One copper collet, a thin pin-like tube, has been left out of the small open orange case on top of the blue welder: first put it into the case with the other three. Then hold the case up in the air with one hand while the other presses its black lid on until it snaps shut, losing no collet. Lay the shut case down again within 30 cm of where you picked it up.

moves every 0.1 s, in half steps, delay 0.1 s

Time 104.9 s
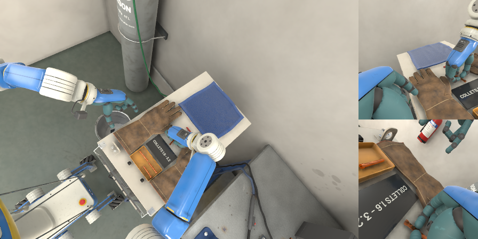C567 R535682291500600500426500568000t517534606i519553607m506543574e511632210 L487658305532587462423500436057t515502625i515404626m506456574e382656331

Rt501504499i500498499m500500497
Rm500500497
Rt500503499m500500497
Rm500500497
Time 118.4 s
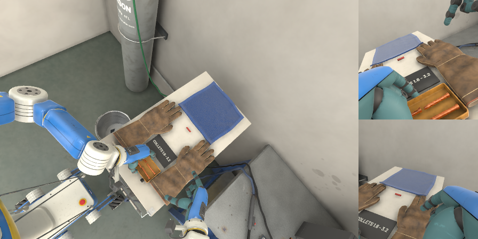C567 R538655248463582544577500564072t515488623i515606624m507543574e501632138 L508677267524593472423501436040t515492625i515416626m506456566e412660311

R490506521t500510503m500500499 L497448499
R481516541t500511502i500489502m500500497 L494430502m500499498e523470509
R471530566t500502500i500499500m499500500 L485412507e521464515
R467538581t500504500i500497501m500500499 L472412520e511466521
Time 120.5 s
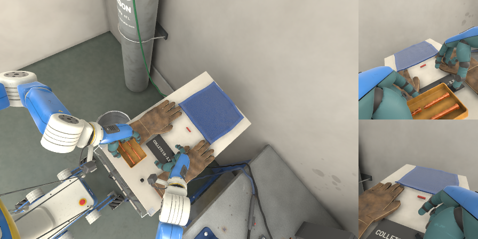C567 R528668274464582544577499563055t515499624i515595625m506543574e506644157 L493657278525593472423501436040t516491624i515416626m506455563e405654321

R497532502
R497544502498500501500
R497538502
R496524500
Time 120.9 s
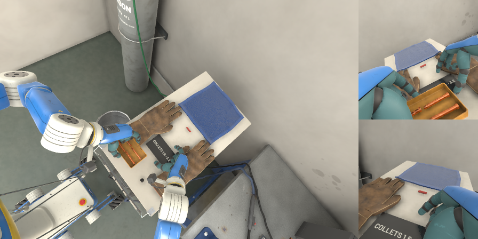C567 R528674275464582544577500563055t515499624i515595625m506543574e505647158 L493657278525593472423501436040t516491624i515416626m506455563e406654321

hold
R497498499
Rt500507500i500494500
hold
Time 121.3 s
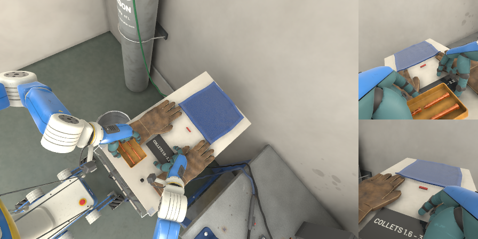C567 R528677275464582544577500563055t515499624i515595625m506543574e504648158 L493657278525593472423501436040t516491624i515416626m506455563e406654321

Rt500507500i500494500
Rt500506500i500494500
Rt500506500i500494500
Rt500506500i500494500
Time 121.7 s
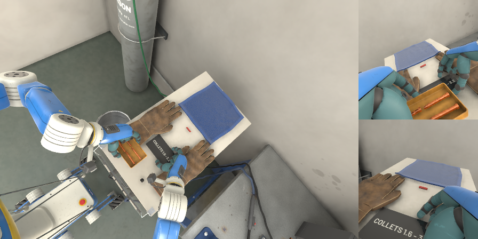C567 R528677275464582544577500563042t515508624i515586625m506543574e504648158 L493657278525593472423501436040t516491624i515416626m506455563e406654321

Rt500505500i500494500
Rt500504500i500495500
Rt500504500i500495500
Ri500495500
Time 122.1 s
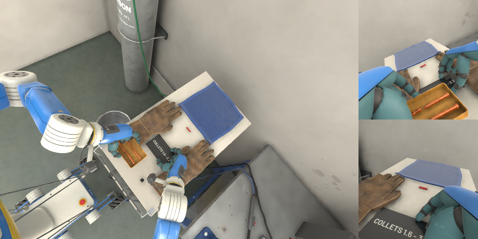C567 R528677275464582544577500563032t515514624i515579625m506543574e504648158 L493657278525593472423501436040t516491624i515416626m506455563e406654321

Rt500499500i500499500
Rt500506500i500493500m500500499
Rt501514499i502486498m500500497
Rt501520497i502480496
Rm500500497
Rm500500497
Rm500500497
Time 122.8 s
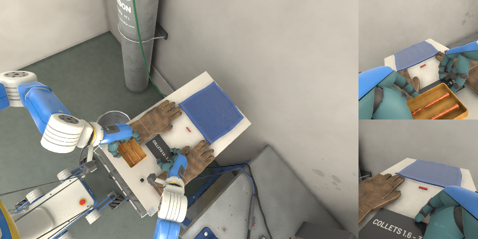C567 R528677275464582544577500563031t515514625i515577626m506544569e504648158 L493657278525593472423501436040t516491624i515416626m506455563e406654321

Rm500500497
hold
Rm500500497
R497492499
R497484499m500500497
R497466499503500501500
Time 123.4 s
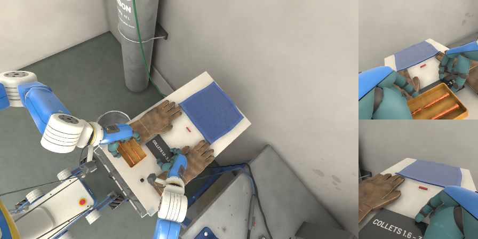C567 R528677275463582544577500563031t515514625i515577626m506544565e504648158 L493657278525593472423501436040t516491624i515416626m506455563e406654321

R500448496
R500428493504500502500m500501499
R503414491
R499404487502498503500
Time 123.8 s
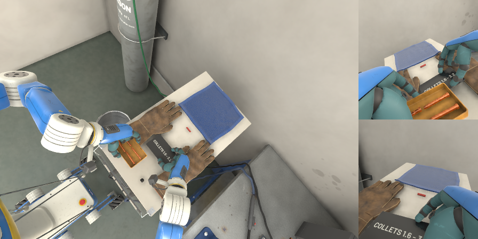C567 R529669274463581545577500563032t515514625i515577626m506544563e505645157 L493657278525593472423501436040t516491624i515416626m506455563e406654321

R493402481502498503500
R475416469504498502500
R454440454504500502500
R434468442
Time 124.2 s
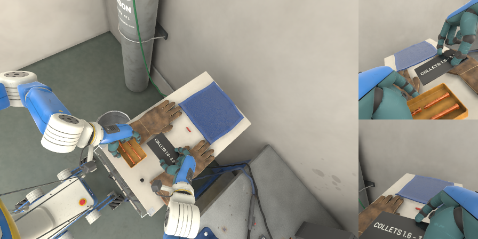C567 R528652271461580546577500564032t515514625i515577626m506545563e508637154 L493657278525593472423501436040t516491624i515416626m506455563e406654321

R429486441502500503500
R434498450502498503500
R445504459504498502500
R462504474
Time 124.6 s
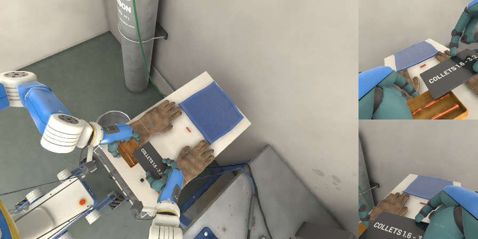C567 R516648260460578548577500564032t515514625i515577626m506545563e503634142 L493657278525593472423501436040t516491624i515416626m506455563e405654321

R480500487501500502500
hold
hold
hold
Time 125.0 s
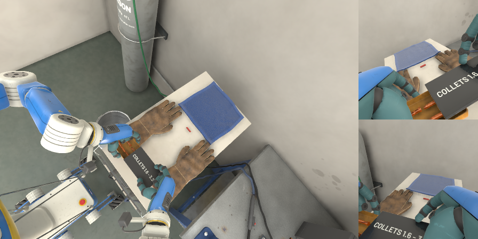C567 R511648256459577549577500564032t515514625i515577626m506545563e500634137 L493657278525593472423501436040t516491624i515416626m506455563e405654321

hold
R491504508502498503500
R481512519507496507500
R469512537
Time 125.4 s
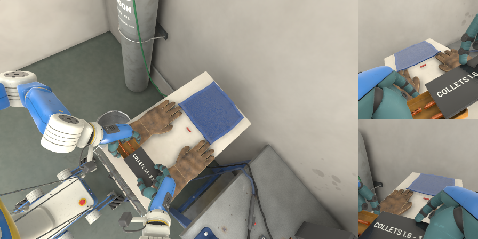C567 R511649257458576549576501565032t515514625i515577626m506545563e500636138 L493657278525593472423501436040t516491624i515416626m506455563e405654321

R458504549
R450498556
R449498557
R457498547
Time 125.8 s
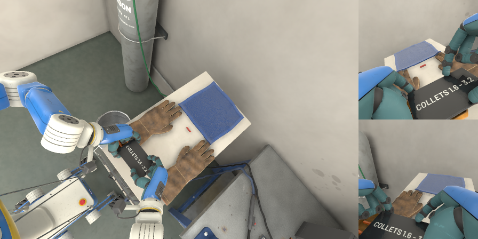C567 R504651266456574550576501565032t515514625i515577626m506545563e503641148 L493657278525593472423501436041t516491624i515416626m506455563e405654321

R467498533
R480498517
hold
R496496500
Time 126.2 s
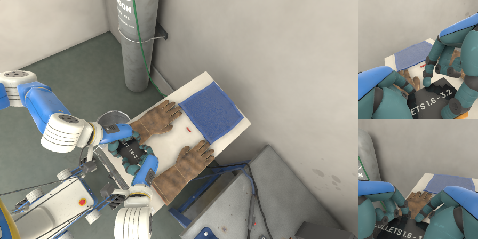C567 R499651272456574550576501565032t515514625i515577626m506545563e504644153 L493657278525593472423501436041t516491624i515416626m506455563e406654321

hold
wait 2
R497500499
R497502499i502481496
R497502499t501513498i501488498m500500502
